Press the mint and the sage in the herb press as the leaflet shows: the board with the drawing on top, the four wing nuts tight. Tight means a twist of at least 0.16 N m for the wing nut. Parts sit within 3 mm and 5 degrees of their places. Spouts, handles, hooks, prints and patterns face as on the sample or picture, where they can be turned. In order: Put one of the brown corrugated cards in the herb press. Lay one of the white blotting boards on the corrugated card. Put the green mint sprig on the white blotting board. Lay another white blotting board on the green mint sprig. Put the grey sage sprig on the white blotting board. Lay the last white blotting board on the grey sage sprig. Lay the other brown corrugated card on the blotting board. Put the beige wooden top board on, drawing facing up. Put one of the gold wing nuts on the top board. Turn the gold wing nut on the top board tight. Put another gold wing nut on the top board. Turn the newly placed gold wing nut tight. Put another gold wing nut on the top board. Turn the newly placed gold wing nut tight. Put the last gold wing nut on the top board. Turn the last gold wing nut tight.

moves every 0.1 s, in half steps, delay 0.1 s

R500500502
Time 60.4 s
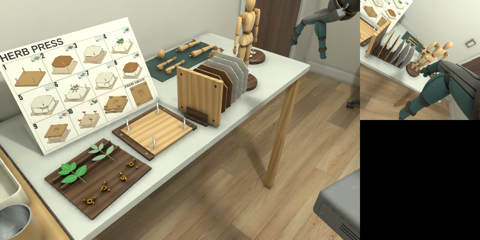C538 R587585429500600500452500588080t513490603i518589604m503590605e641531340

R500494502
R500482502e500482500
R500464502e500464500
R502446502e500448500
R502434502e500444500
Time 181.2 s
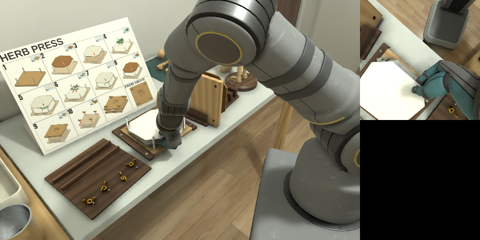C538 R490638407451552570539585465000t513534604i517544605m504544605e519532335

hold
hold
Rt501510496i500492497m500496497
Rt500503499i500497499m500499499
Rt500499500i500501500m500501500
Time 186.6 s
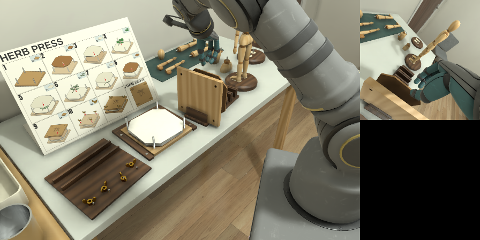C538 R523600445496600500565502576012t513527604i518552605m504552605e526528351

hold
hold
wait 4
R498500498
hold
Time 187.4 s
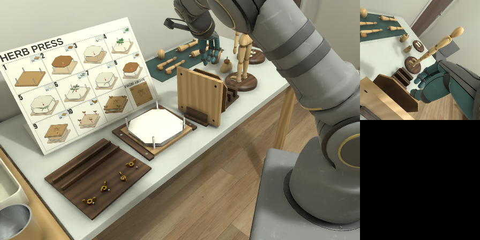C538 R524601447500600500561500579012t513527604i518552605m504552605e526529352

hold
hold
hold
R500504502
R500508502
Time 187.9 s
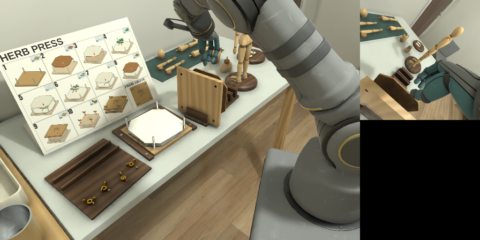C538 R524601447500600500561500579012t513527604i518552605m504552605e526529352

R500518502
R500526500
R500536500
R500540500502502500500
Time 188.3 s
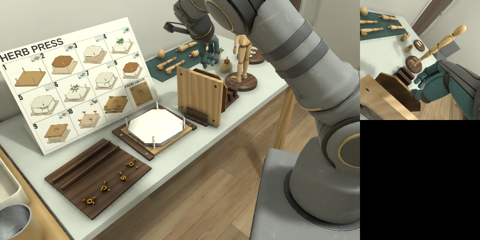C538 R524604447500600500561500579012t513527604i518552605m504552605e525529353

R500538500
R500534500
R500524500
R500516500
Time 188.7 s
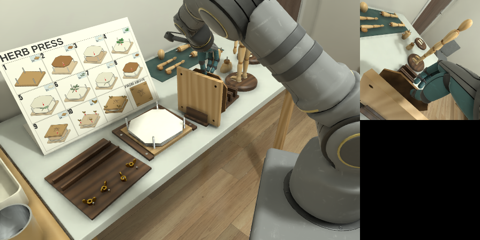C538 R524610447500600501562500579012t513527604i518552605m504552605e523532353

hold
R500504502
hold
hold
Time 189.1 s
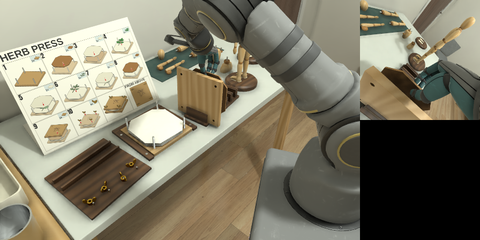C538 R524611447500600501562500579012t513527604i518552605m504552605e523533354

hold
Rt500504500i500496500m500495500
hold
Ri500496500m500495500
Rt500503500i500496500m500495500
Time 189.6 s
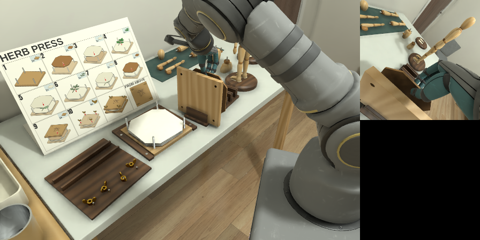C538 R524612447500600501562500579006t513530604i518549605m504548605e523533354

Rt500503500i500496500m500495500
Rt500502500i500496500m500497500
Rt500499500i500495500m500500499
R500500500t500506498i499498499m500497498
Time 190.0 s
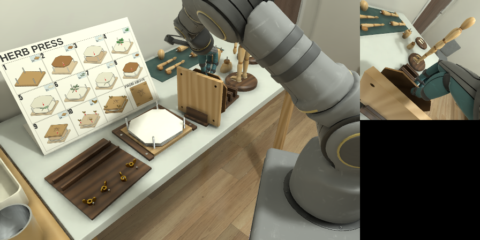C538 R524611447500600501562500579002t513531605i518545605m503545606e523533354

Rt501512496i499495497m500495498
Rt502518493i499492495m500494497
Rt502516494
Rm501494497
Ri499492497
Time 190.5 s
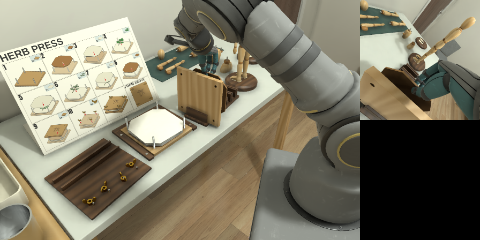C538 R524612447500600501562500579000t513532604i518544604m503544605e523533354

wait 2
R500492500
R500484500
R500468500
R500452500498500498500
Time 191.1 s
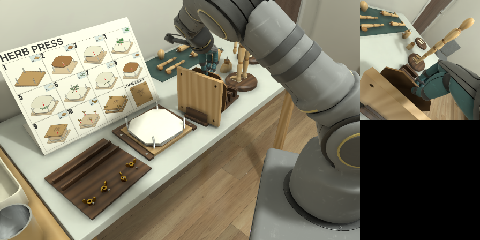C538 R524610447500600501562500579000t513533604i518544605m504544605e523532354

R500428500498502500500
R500406502500506500500
R501380506504514504500
R501360508505522506500
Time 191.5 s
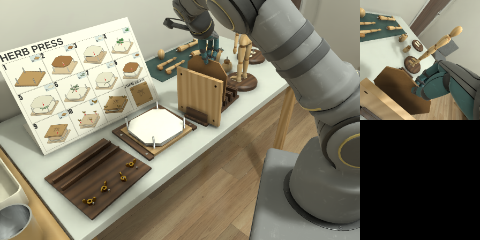C538 R524598447500600500563500578000t513533604i518544605m504544605e526529352

R503348510505530510500
R501348506505534514500
R494368496504538520500
R485396483504540526500
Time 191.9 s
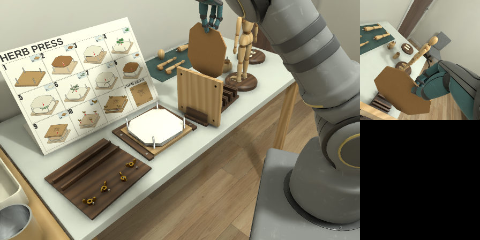C538 R524574449494600504575502566000t513533604i518544605m504544605e530525352

R476438470501546532500
R469476461501552540500
R460522449498560548500
R455558438497568556500
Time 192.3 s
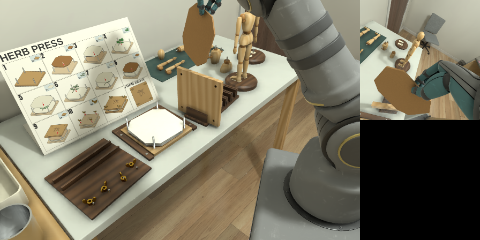C538 R519564444477597509588517545000t513533604i518544605m504544605e532523352

R450586428497572560500
R446606421497574562500
R445618417497574562500
R445626415495574562500e512486447
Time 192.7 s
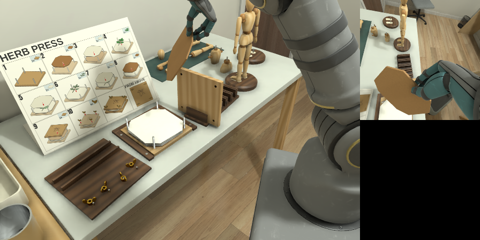C538 R510578433452585523588547509000t513533604i518544605m504544605e534520344

R445628415495574562500
R443626417495572560500
R448612425498564554500
R457596436498556546500
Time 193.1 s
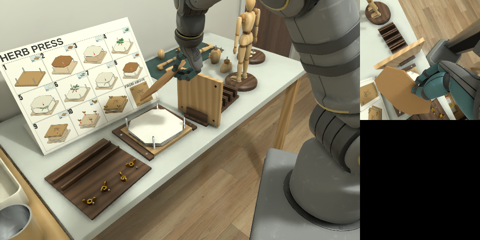C538 R500598420439566544563574476000t513533604i518544605m504544605e536518336

R470570453499542534500
R481546468498528524500
R489524483
R495510494500506506500
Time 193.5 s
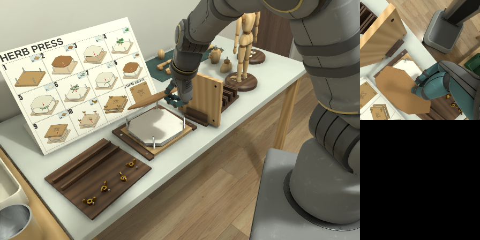C538 R495609413439554558540584464000t513533604i518544605m504544605e537518334

hold
hold
R500500500t500514494m500494497
hold
R500502500
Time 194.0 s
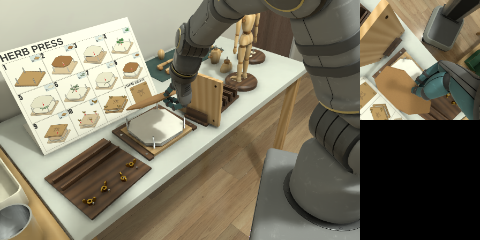C538 R495610412439553559538585463000t513533604i518544605m504544605e537518334

R500508502
R498518504502500498500
R496530506502498498500
R494542505504496496500
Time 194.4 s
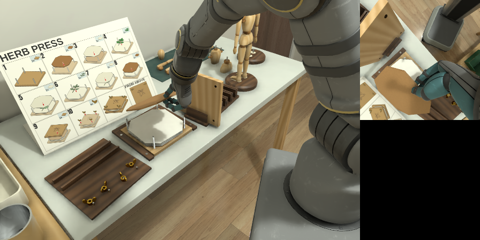C538 R495611412440553559538585463000t513533604i518544605m503544605e536518334

R494554505504496496500
R496562506504496496500
R498564504504498496500
R500560502502498496500
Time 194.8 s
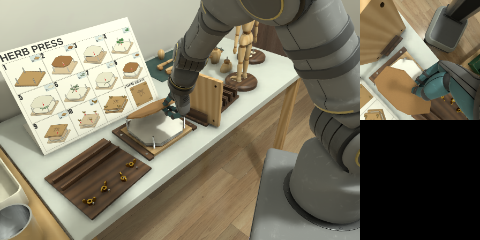C538 R494619413439553559541585466000t513533604i518544605m503544605e532521337

R502554498
R504546496
R506542495
R506538495
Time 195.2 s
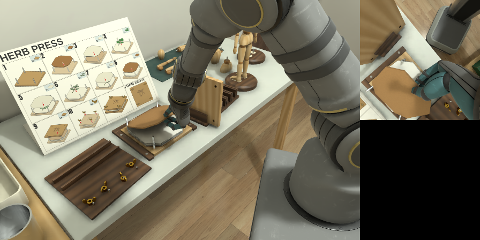C538 R494628413440553559542584467000t513533604i518545605m503544605e528524341

R506536495
R504534494
R504532496
R504526496
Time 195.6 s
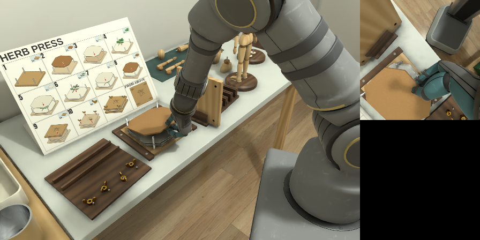C538 R495634412440553559542584467000t513533603i518545605m503544605e527526345

R502520498
R502512498t500512496i499490496m501492496
hold
hold
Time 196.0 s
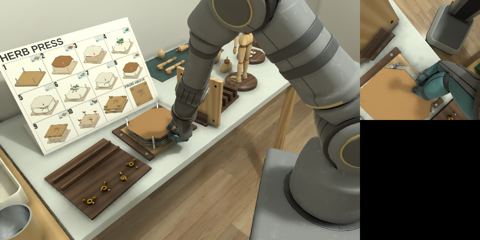C538 R495638412440553559542585467000t513534603i518545605m503545606e526527348

hold
hold
Rt500506498i500495498m500496498
Rt500500499i500499500m500499500
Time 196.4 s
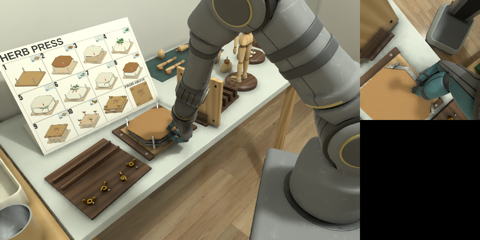C538 R495638411440553559542585467000t513533604i517545605m504545606e527527348

Rt500499500i500501500m500501500
Rt500498500i500501500m500502500
Rt500498500i500502499m500502499
Rt500497500i500503499m500503499
